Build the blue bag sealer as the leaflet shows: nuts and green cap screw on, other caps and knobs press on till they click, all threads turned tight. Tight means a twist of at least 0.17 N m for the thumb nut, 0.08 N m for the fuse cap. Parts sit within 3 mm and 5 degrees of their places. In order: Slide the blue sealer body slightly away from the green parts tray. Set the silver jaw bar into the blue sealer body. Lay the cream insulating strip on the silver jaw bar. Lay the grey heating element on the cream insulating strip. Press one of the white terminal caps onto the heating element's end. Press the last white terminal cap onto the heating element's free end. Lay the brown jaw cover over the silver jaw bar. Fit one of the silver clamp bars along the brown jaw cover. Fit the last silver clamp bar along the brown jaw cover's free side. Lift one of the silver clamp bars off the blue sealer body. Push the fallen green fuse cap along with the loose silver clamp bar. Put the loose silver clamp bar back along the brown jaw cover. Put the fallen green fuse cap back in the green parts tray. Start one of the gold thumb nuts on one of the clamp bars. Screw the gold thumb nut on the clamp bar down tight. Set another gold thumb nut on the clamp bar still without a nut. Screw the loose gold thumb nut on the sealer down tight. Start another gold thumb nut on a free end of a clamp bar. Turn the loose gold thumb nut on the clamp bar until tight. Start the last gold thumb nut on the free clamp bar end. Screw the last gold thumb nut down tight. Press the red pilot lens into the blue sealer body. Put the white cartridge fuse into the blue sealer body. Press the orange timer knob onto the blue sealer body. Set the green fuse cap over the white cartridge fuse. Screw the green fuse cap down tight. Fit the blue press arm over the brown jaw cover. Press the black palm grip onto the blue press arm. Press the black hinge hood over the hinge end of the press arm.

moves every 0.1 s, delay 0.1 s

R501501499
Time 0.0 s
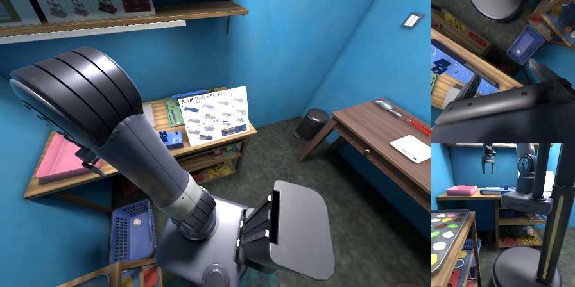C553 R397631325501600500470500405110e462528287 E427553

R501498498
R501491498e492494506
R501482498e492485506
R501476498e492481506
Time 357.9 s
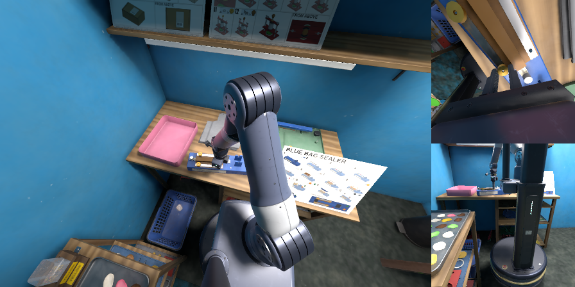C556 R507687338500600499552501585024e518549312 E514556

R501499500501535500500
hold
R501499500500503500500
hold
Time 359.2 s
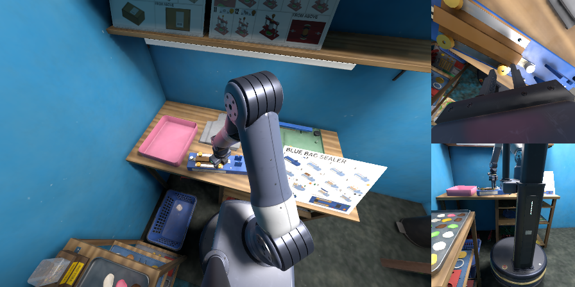C556 R507682338500600500575500566033e521544307 E514556

R529460512501480502500
R546477520502472503500
R559497525503466503500
R565508528502463504500
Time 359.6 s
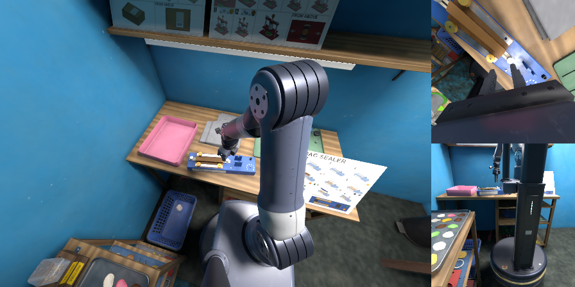C556 R521670345496600502550500586033e535538304 E514556

R565511528501463504500
R565512526501462504500
R566512525501462504500
R566512521500462504500
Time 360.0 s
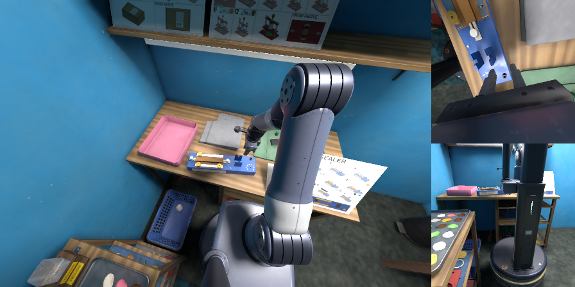C556 R549675357488599499497501600033e553546314 E514556

R566512518499463504500
R569512513499462503500
R569512508498463503500
R566511501497465503500
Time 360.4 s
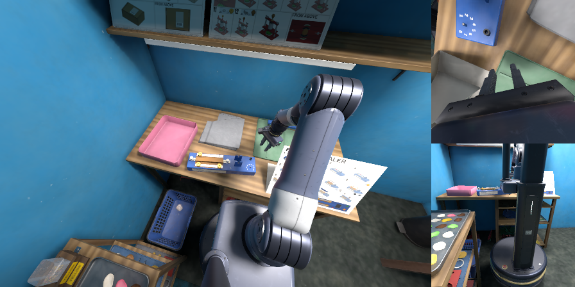C556 R578680364484598490445500584033e571558320 E514556

R562512497497467502500
R554512495498471501500
R544514495498475501500
R530517496498482500500
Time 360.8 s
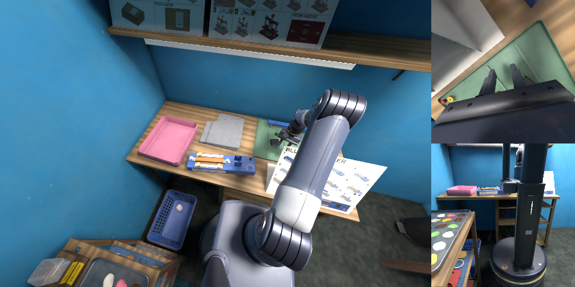C556 R603686363487597479414499550033e583570323 E514556

R517519498499490499500
R507512499500496499500
R501504499
hold
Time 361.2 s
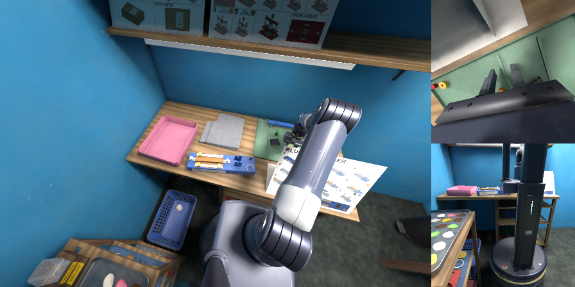C556 R610692362490597476408500538033e585575324 E514556

R499499499500500500500
hold
B500499500
B500492500
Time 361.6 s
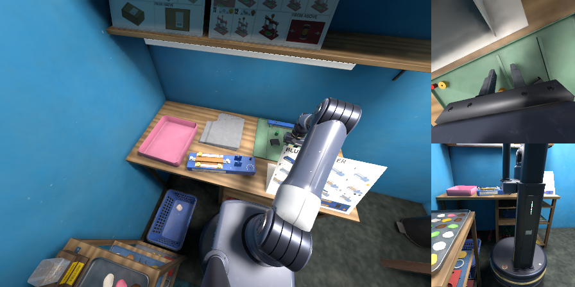C556 R610692362490597476408500538033e585575324 E514556

B500480500
B500465500
B500453500
B500444499
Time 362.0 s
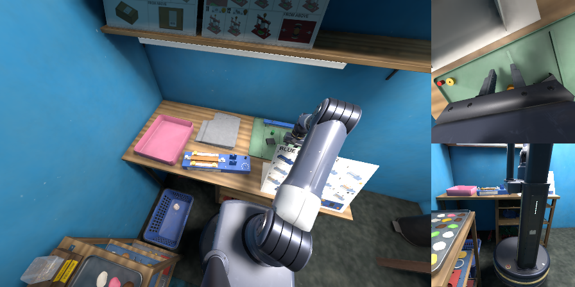C556 R610692362490597476408500538033e586575324 E514556

B500440499
B501441500
B501445500
B500453500
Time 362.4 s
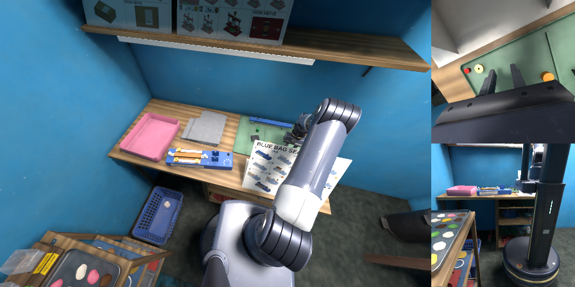C556 R609692362490597476408500538033e585575325 E514556

B500463500
B500477500
hold
hold
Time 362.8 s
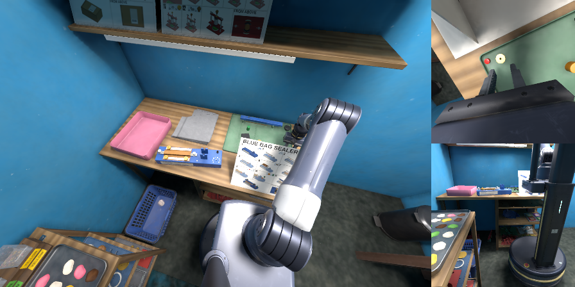C556 R609692362490597476408500538033e584575325 E514556

B500500500
hold
hold
hold
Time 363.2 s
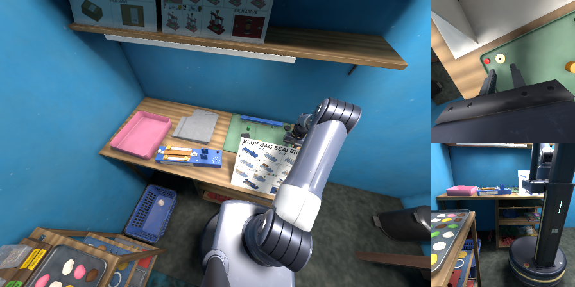C556 R610692362490597476408500538033e585575325 E514556

hold
hold
hold
R499499499
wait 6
R498507493508511496497
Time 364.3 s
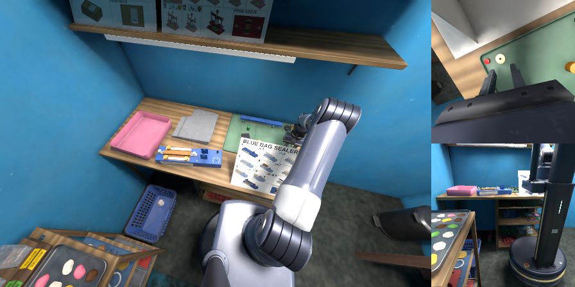C556 R609692362490597476408500538033e585575324 E514556

R497515487515522492500
R497518484516524491500
R498518487513519492500
R499516492507511495500
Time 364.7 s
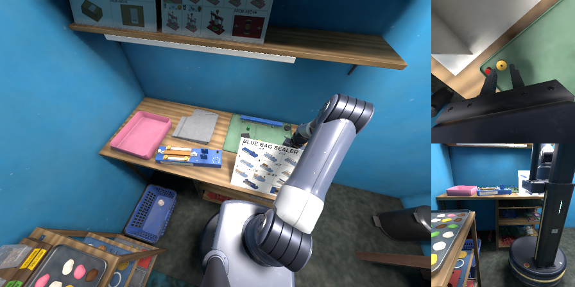C556 R608699357498600498424500565030e586569320 E514556

R499512497
R499506499
R500502499
hold
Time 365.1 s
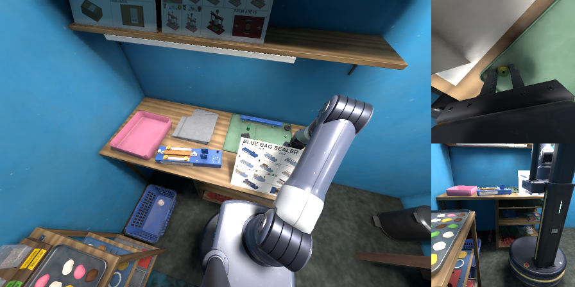C556 R608703356500600500426500567030e586570321 E514556

hold
R500499500500500500470
hold
hold
hold
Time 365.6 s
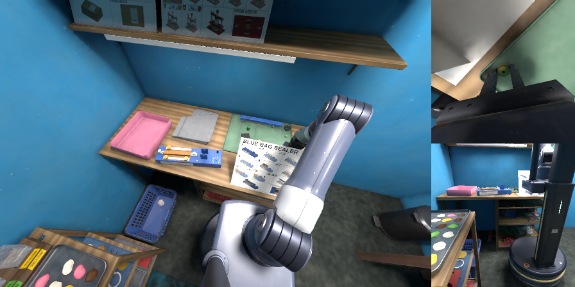C556 R608703356500600500426500567027e586570321 E514556

hold
hold
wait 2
R498486500501496500500
R493474502501490500500
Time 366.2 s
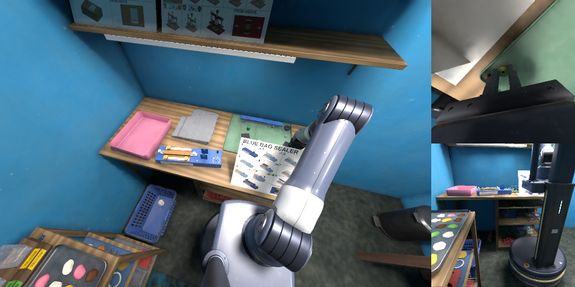C556 R608703356500600500425500567022e586569320 E514556

R477476510500477500500
R460486518499465500500
R450491523500458499500
R447493524500456500500
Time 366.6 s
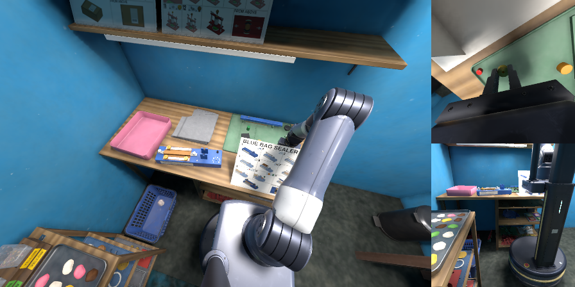C556 R596694362500600500405500532022e575563322 E514556

R446493524500455500500
R446493524500454500500
R446492525500454500500
R446493524500455501500
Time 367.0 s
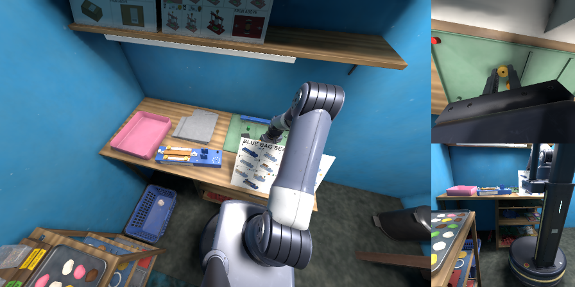C556 R573691373501600500406501465022e560563327 E514556

R446493522500455501500
R444493519500454500500
R443493515501454500500
R442492511501454500500
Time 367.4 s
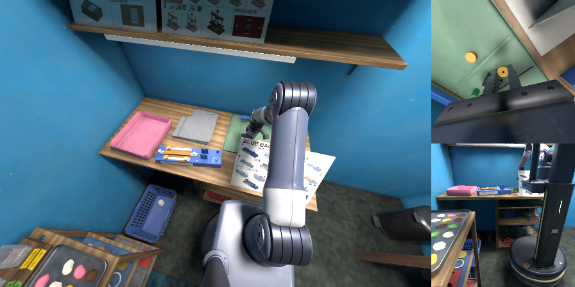C556 R550689382501600500449500414022e545564329 E514556

R443492505500455500500
R442492500500454500500
R442493495500454501500
R442493491500455501500
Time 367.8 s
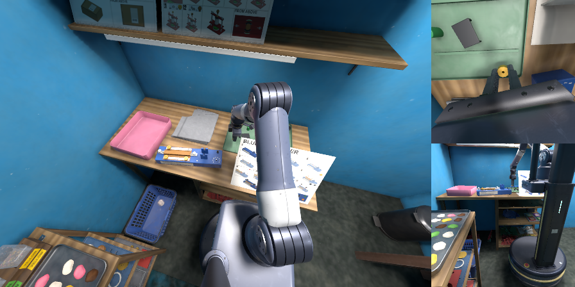C556 R525686385501600500516500401022e531564328 E514556

R442493486500455500500
R443492483500454500500
R444492482500454500500
R445492482500455501500
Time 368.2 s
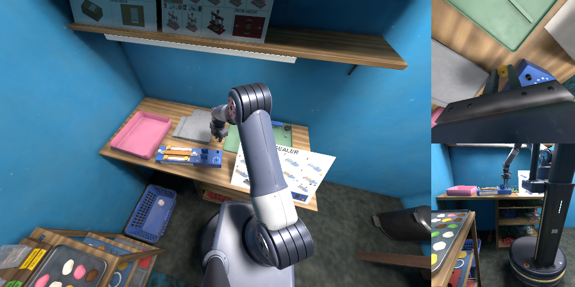C556 R500683379501600500575499434022e517563324 E514556

R445493482500455501500
R446493482500456500500
R450494483500459500500
R455494485500463501500
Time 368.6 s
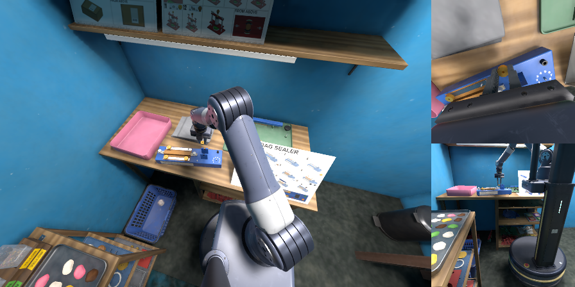C556 R476680372501600500600499494022e505564318 E514556

R463496488500470501500
R471499490500476500500
R482503493500484500500
R490506496500491501500
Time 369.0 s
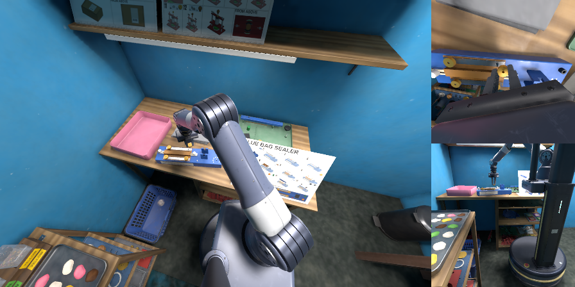C556 R461680368501600500593500536022e498566316 E514556

R496505498
hold
hold
hold
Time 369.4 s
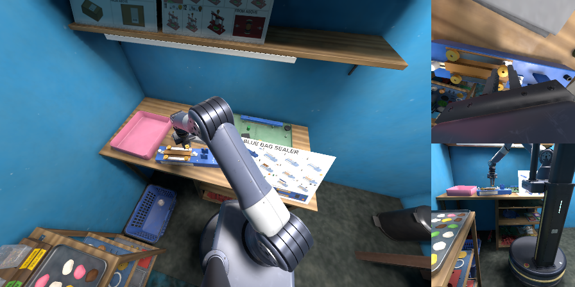C556 R459682367500600500592500540022e497567316 E514556

hold
hold
R502499500
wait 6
R501503500
R501507501
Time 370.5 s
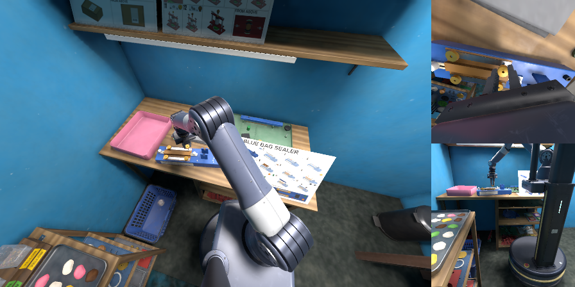C556 R459682367500600500592500540022e497568316 E514556

R501507501
R501504500
R501504499
R501504499
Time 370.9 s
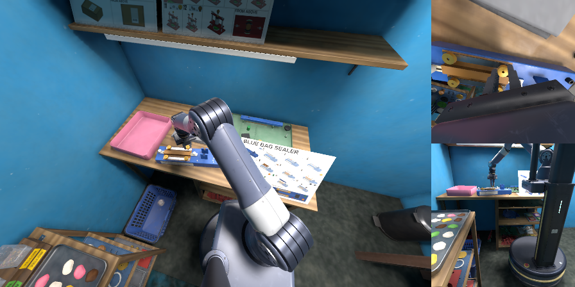C556 R459685368500600500592500540022e497570317 E514556

hold
hold
hold
R500502499501500500500
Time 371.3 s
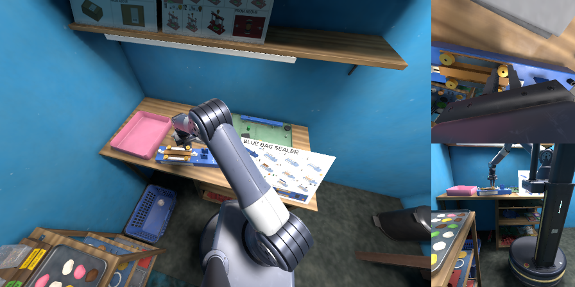C556 R459686368500600499592500540022e497570317 E514556

R500504499501504500500
R500503500500525500500
R501500500500547500500
R500499500500558500500
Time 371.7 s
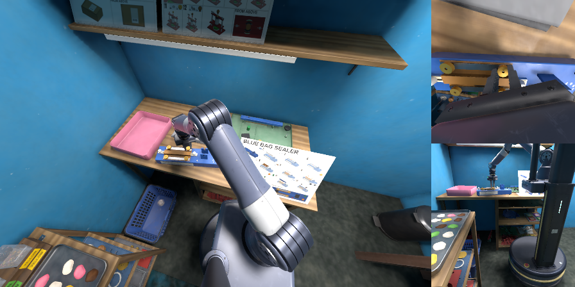C556 R459687368500600500600500506022e496571318 E514556

R500499500500561501500
R500499500500560501500
R500499500500560501500
R500499500500560501500
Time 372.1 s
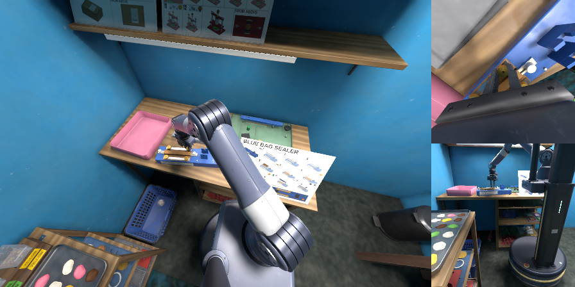C556 R460687368501600500567500426022e496571318 E514556

R500499500500561501500
R500499500500560501500
R499499500500560501500
R499499500500560501500
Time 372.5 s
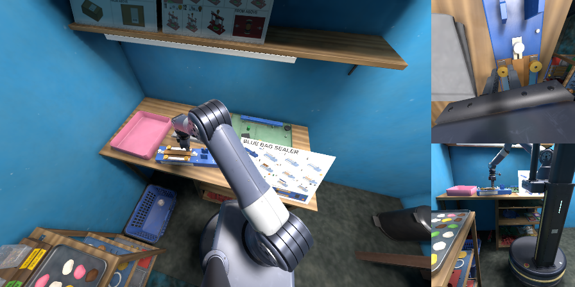C556 R460687368501600499484500401022e496571318 E514556

R499499500501561501500
R500499501501561501500
R500499501501560501500
R500499501501561501500
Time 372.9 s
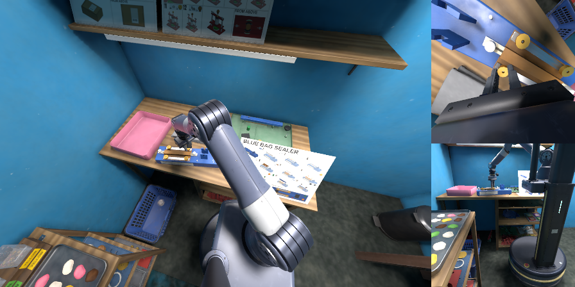C556 R460687368501600499413500451022e496571318 E514556

R500499501501561501500
R500499501501560501500
R500499501501560501500
R500499501501560501500
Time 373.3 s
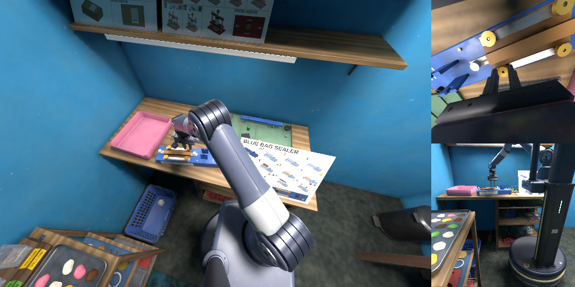C556 R459687368500600499408501538022e496571318 E514556

R500499501501561501500
R500499501501561501500
R500499501501560500500
R500498501501560500500
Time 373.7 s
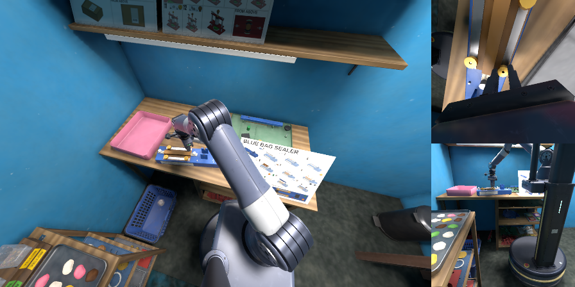C556 R459687368500600499472501596022e496571318 E514556

R500498501501560501500
R500498500501560501500
R500498500501557501500
R500498500501535501500
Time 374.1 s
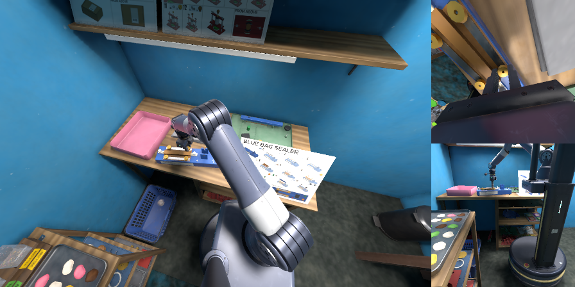C556 R459687368500600500556500583022e496571318 E514556

R500498500500513500500
hold
hold
R500498500501474500510
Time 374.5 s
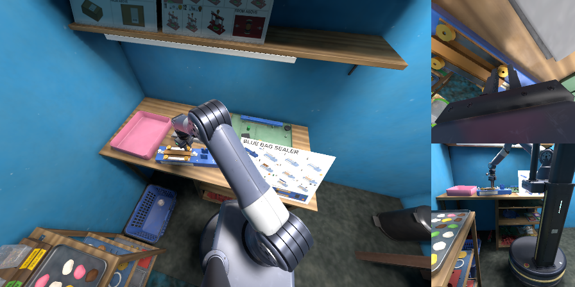C556 R459687368501600499566500575022e496571318 E514556

R500498500501449500508
R500498500500440500500
R501500499500439500500
R502500499500440500500
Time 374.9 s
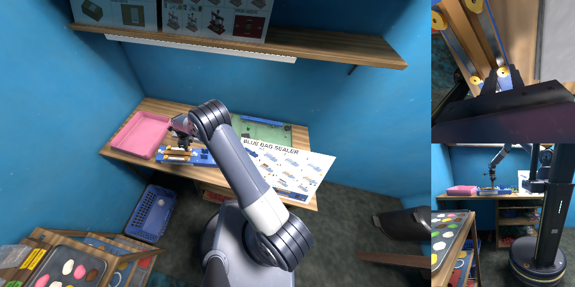C556 R459687368500600500490500600030e496571318 E514556

R502499499500440500500
R501499499500440500500
R500499499500439500500
R500500499501440500500
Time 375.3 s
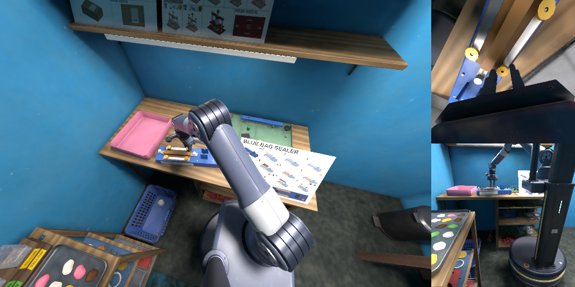C556 R459687368500600500416500555030e496571318 E514556

R501499499501440500500
R501499499500440500500
R501499499500439499500
R501499499500440499500
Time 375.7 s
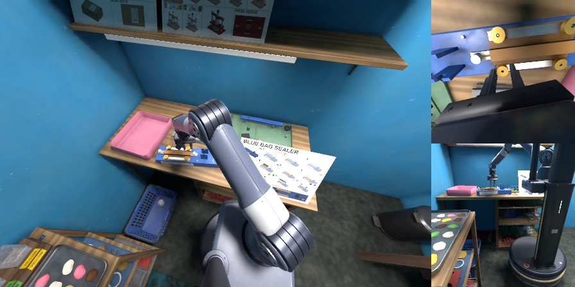C556 R459687368500600500405500468030e496571318 E514556

R501499499500440500500
R501499500500440500500
R501499500501440500500
R500499499501439500500
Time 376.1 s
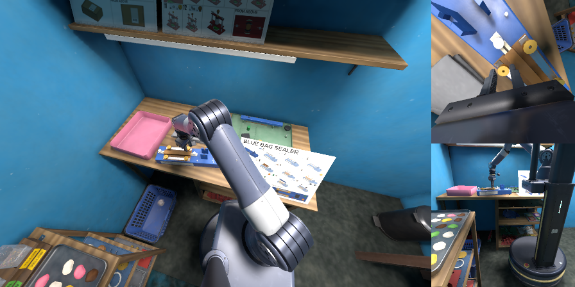C556 R459687368500600500466500406030e497571318 E514556

R500499499500440500500
R501499499500440499500
R501500499501440500500
R501500499500439500500
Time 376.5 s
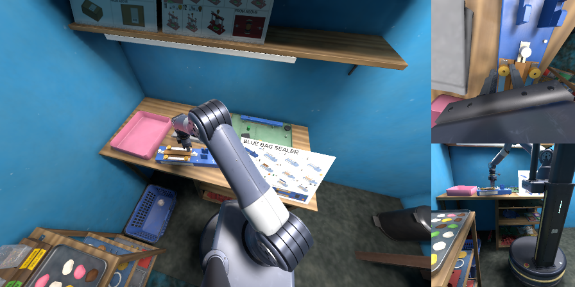C556 R459687368500600500552500414030e496571318 E514556

R501499499500439500500
R501499499501440500500
R501499499501440500500
R500499500500440500500
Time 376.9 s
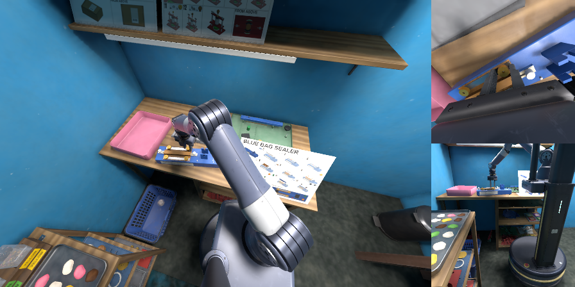C556 R459687368500600500599500487030e496571318 E514556

R500499500500444500500
R501499499501465500500
R501499499501487500500
hold
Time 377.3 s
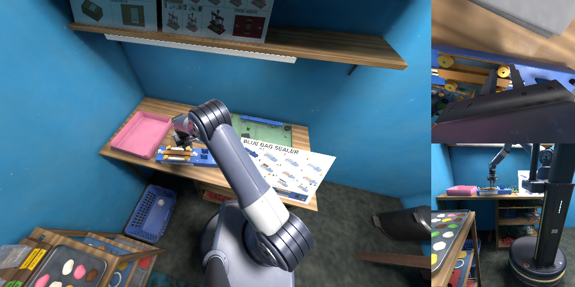C556 R459687368500600500591500540030e496571318 E514556

hold
R501499499500525500470
R501499499500550500500
R501499499500559500500
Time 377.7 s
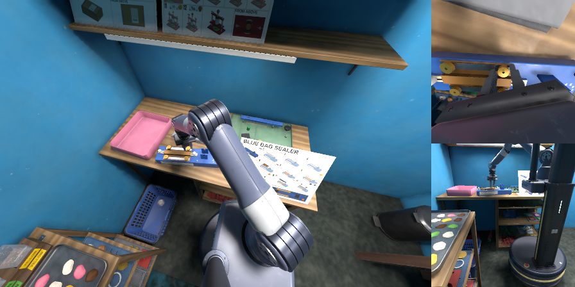C556 R459687368500600500600500506024e496571318 E514556

R500499499500561501500
R500499499500560501500
R500499499500560501500
R499499500500561501500
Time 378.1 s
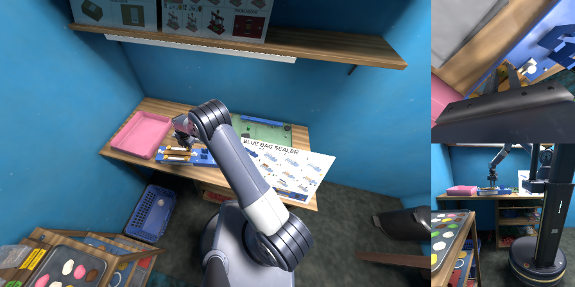C556 R460687368501600500567500426023e496571318 E514556

R499499500500561501500
R499499500500560501500
R499499500500561501500
R499499500500560501500
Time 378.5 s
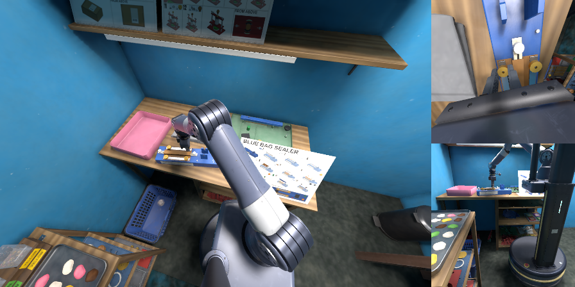C556 R460687368501600500483500401023e496571318 E514556

R499499500500560501500
R499499501501560501500
R499499501501560501500
R499499501501560501500
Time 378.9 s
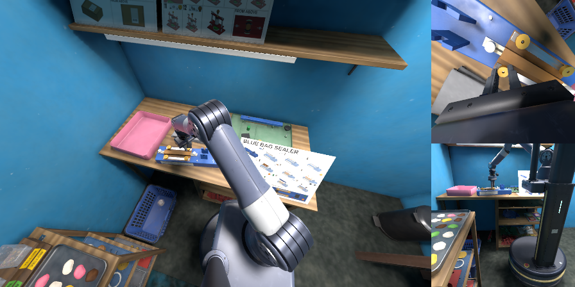C556 R460687368501600499412500452022e496571318 E514556

R499499501501560501500
R500499501501561501500
R500499501501560501500
R500499501501560501500
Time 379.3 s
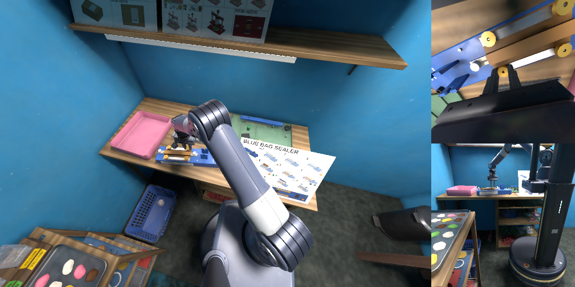C556 R459687368501600499408501538022e496571318 E514556

R500499501501561501500
R500498501501560501500
R501498501501560501500
R501498501501560501500
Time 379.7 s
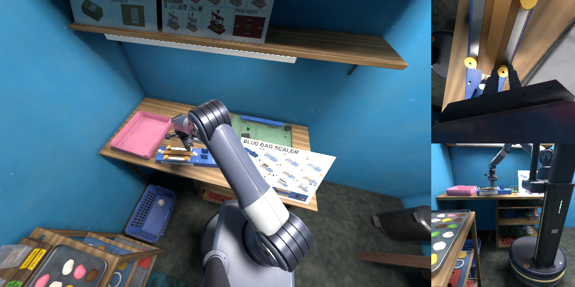C556 R459687368500600499472501596022e496571318 E514556

R501498501501561500500
R501498500501560500500
R501498500501556500500
R501498500501536500500
